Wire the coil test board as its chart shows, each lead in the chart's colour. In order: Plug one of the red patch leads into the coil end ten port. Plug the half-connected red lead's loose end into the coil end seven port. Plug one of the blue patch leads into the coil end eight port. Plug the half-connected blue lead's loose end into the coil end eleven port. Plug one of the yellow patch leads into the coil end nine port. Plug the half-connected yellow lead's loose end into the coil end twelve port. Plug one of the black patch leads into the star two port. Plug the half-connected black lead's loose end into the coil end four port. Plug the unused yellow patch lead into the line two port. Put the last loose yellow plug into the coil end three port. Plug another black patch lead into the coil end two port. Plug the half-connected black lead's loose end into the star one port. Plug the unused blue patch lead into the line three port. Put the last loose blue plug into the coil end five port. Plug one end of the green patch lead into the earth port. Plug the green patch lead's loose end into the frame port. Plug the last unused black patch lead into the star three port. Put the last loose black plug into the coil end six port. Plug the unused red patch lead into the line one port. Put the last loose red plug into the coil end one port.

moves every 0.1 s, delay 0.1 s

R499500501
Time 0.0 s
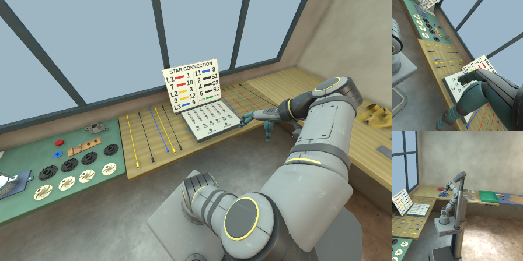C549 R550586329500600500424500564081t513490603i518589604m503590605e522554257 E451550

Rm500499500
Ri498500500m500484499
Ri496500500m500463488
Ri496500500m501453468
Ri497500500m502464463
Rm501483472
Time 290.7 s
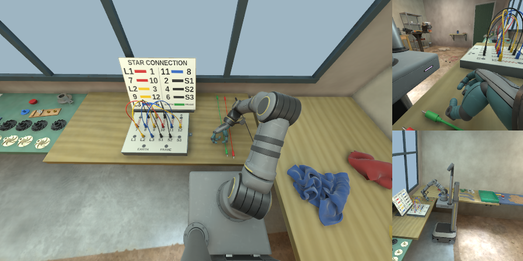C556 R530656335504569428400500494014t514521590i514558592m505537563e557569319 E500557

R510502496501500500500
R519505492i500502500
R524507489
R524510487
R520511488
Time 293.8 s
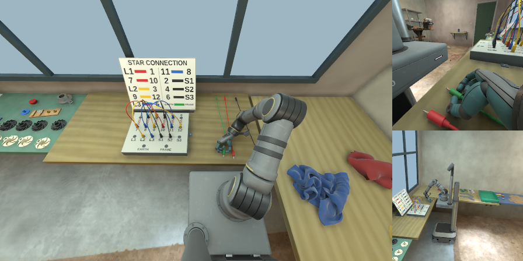C556 R536665326504571430400500494008t515524590i515553590m505537562e561570318 E500557

Rt498496502i499506502
Rt498498502i499502502m500500499
Rt499503501i500497502m500500499
Ri500497501
Rt499504500i500496501
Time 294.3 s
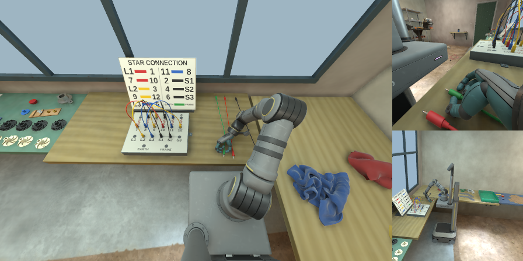C556 R536665326504571430400500494009t516524591i515554591m505537562e561570318 E500557

Ri500495500
Rt499503500
Rt499498500i500496501
Ri500496501
Rt499502498i500498499
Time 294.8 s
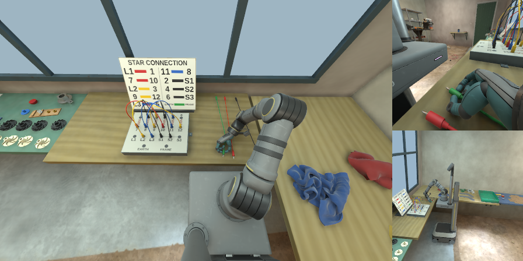C556 R536665326504571430400500494004t516526591i515550591m505537562e561570318 E500557

Rt500507497i501495497m500500498
Rt500512495i501492495m500500497
Rt500510496i501493496
Rt500510496i502492497m500500497
Rt500510496
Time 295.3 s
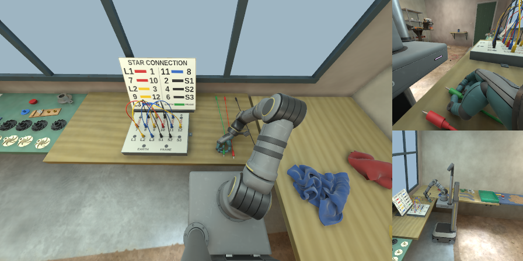C556 R536665326504571430400500494003t516527590i516548590m505537560e561570318 E500557

Rm500500497
hold
hold
Ri500491494m500500498
hold
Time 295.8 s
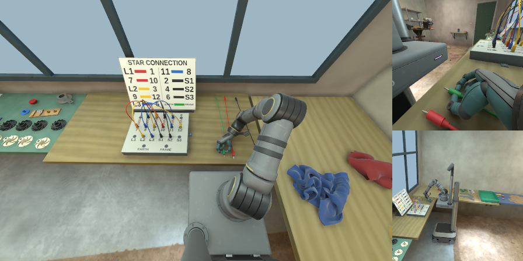C556 R536666326504571430400500494002t517528589i518548591m505538556e561570318 E500557

R501499500t499511496i499490494m500500498
R500495500
R500492500
R500490500t501510496i495492495m500500498
R501492500t503506498i495495498
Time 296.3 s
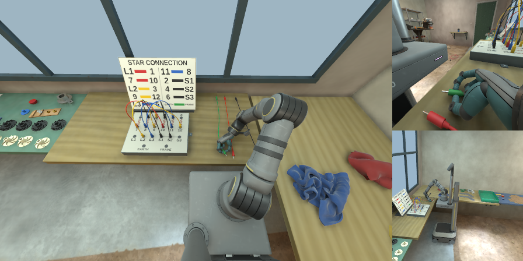C556 R536664326504571430400500494000t513529590i522546591m505538554e561569318 E500557

R501495500t503504499i496496498
hold
Ri501494497
Rt501505498
hold
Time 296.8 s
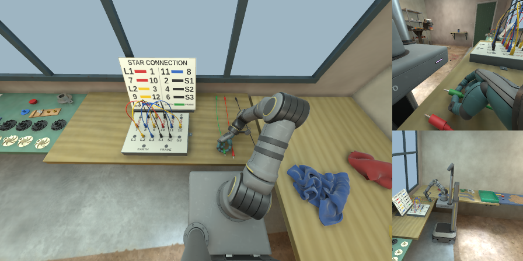C556 R536662326504571430400500494002t514528591i515548592m505538552e560568317 E500557

R500495498501499499500t501507497i501493496
R500489496502498498500
R501476491505495496500
R501464487507492494500
R502451483511489491500t502508496i502492495
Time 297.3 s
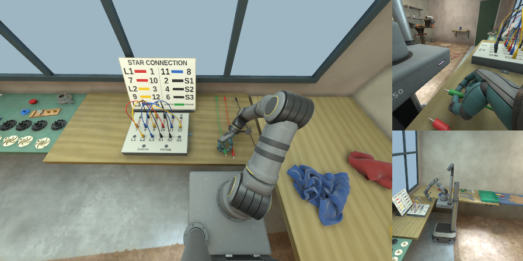C556 R537657324508573433400503491002t514528590i515548592m505538552e559564314 E500557

R501442480513487490500t502510496i502490495
R500437478514486490500t502511495i502489494
R499435477514485492500t502512494i502488493
R498433478515484493500t503513493i502487491
R496432479515483494500t503514493i501486491
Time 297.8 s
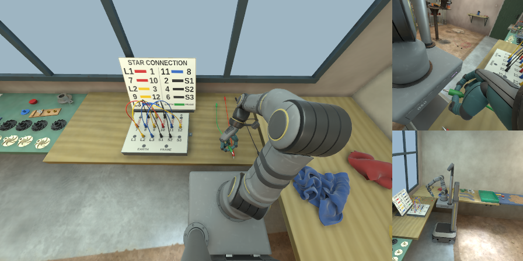C556 R538632316531583454406520474001t514529590i517547592m505538552e545545288 E500557

R493431480516482495500i502487491
R490431482516482497500i503487492
R484432485518481500500
R478434488518480502500
R469445494519479505500
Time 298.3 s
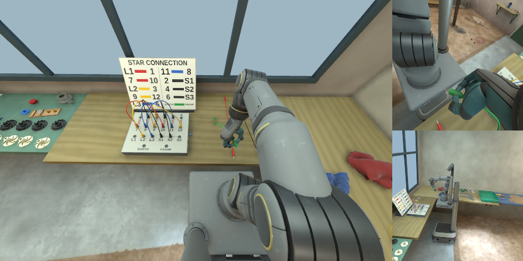C556 R534603309543589487416534457001t514529590i515547592m505538552e531545254 E500557

R460458501519480508500
R451480511518482511500
R446500518516485512500
R445520523513489512500e502498503
R447534525511492512500e501496509
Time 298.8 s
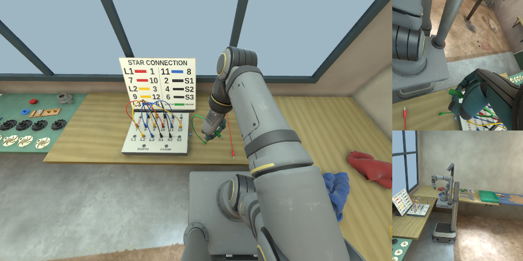C556 R514591312530593523425538445001t514529590i515547592m505538552e531549243 E500557

R449543525509495512500e501494514
R450548524509497512500
R451549523508499511500
R451549522508500511500
R452548521508502511500
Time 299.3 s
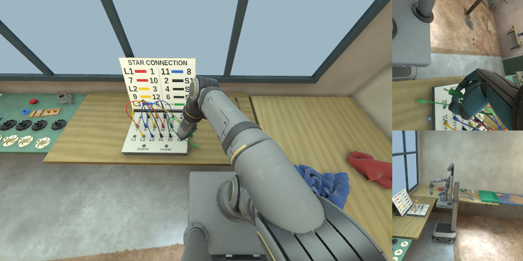C556 R491610322514592536423533445001t514529590i515547592m505538552e532546249 E500557

R452546519508503512500
R453543516508504512500
R453540514508504512500
R453536512508506512500
R453533510508507513500
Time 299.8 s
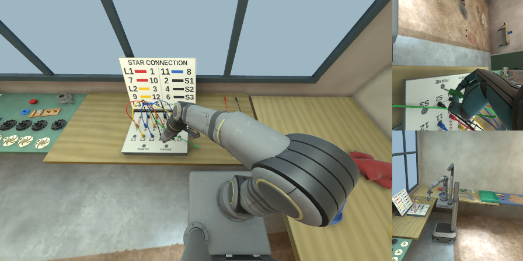C556 R470629330501589546416526452001t514529590i515547592m505538552e533543267 E500557

R453529508508509513500
R452527506508509513500
R451523505509511513500
R451521503509512514500
R454518501509512513500
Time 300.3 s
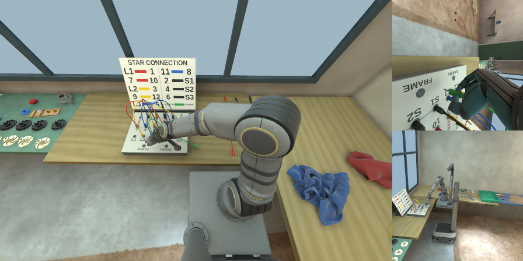C556 R449641332492582557407515467001t514529590i515547592m505538552e531546288 E500557

R458515500508512512500
R466512500507511510500
R473509499506510508500
R482506499505507506500
R488503499503504504500t502511495i502489494
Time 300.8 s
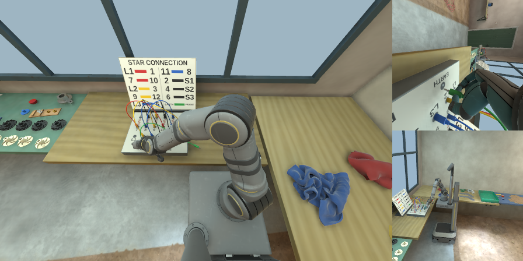C556 R432646332491574567401502484001t514529590i515547592m505538552e518553297 E500557

R494501500502502502500t501507497i501493496
Rt502506498i501494497
hold
hold
hold
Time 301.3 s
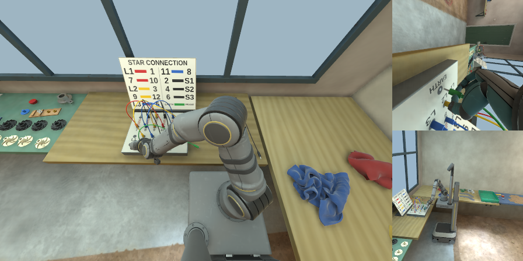C556 R430647332491572569401500486002t515528590i515548592m505538552e515555298 E500557

hold
R502500501
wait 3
R501500502
R502501503
R502502503
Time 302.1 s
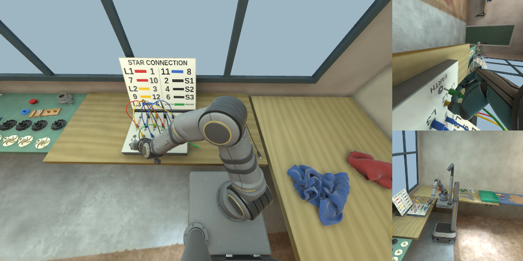C556 R430647332491572569401500486002t515528591i515548592m505538552e515555298 E500557

R502503502
R501503501
R501503501
R501503501
R501503500
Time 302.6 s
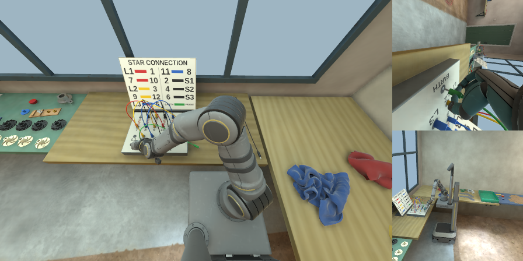C556 R430648333491572569401500486002t515528591i515548592m505538552e514556299 E500557

R501502499
R501502498
R501501497
hold
R501500498
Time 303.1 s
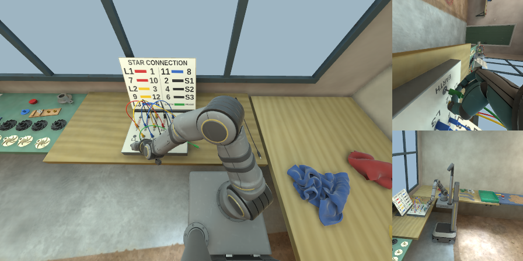C556 R430650332491572569401500486002t515528590i515548592m505538552e514556299 E500557

Rt500508496i501491495
Rt501510495i502490494
Rt501508496i502491495
Rt501507497i501493496
Rt501508497i501492495
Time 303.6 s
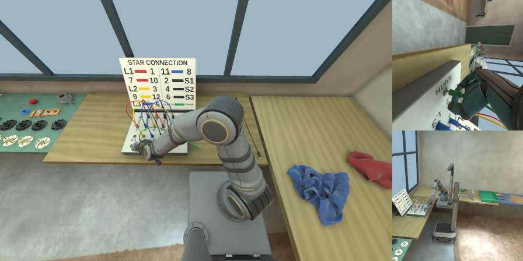C556 R430650332491572569401500486001t514529590i516548592m505538552e514556299 E500557

R502502500t501511495i502489493
R503504500t501510496i502490494
R503506500
R503508501t502512494i502487492
R502509501t503514493i503485491
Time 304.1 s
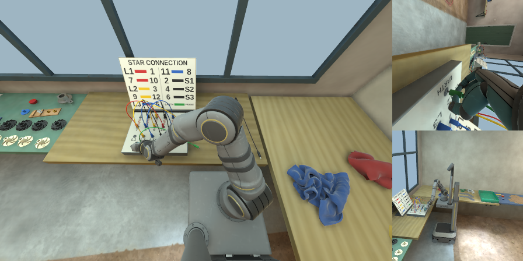C556 R430650332490572569401500486001t514529590i515548592m505538552e513556300 E500557

R500509501t503516491i503483489
R501509499t503517490i503482487
R503508498t504519488i504480485
R505507499
R506506500
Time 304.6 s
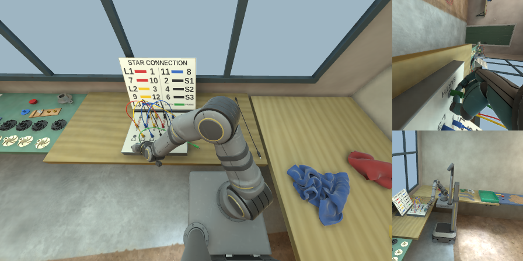C556 R430653332490572569401500486001t512530590i515548592m505538552e512558301 E500557

R505506502
R503506503
R502507503
R503507501e499505506
R503508500
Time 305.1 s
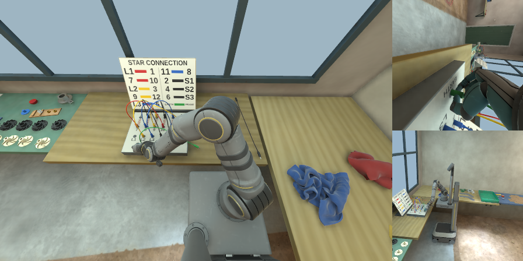C556 R430653332490572569401499486000t512530589i515549592m505538552e512558302 E500557

hold
hold
R503504500
R503501500
R503499500
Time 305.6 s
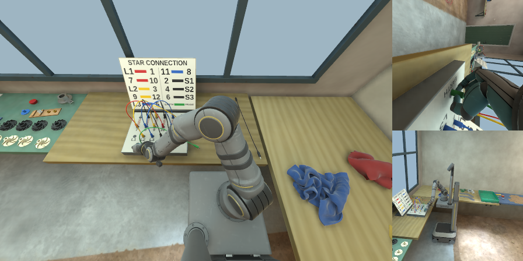C556 R430653332490571569401499487000t511530589i515549592m505538552e512559303 E500557

R503498500
hold
hold
R502499500
hold
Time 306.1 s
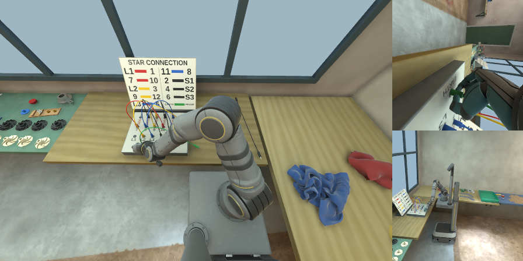C556 R431653332491572569401500486000t513530589i515549593m505538552e513558302 E500557

hold
Rt502510495i502488493
R502498499t499500500i500499500
Rt500499500i499500500
R503499498t499498500i496501499
R502498499t500498500i498501499
R502497498t500497500i499502499
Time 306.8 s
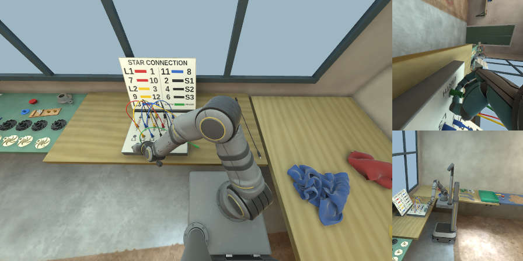C556 R431653331491572569401500486003t512529590i515551594m505538552e513558301 E500557

R501496497t500492500i499507498m500499504
R501495496t501493501i499508498m500498506
R501492494i499505498m500499507
R502489490i500501499m500500505
R504488486498498499500t501500500i500499500m500500504
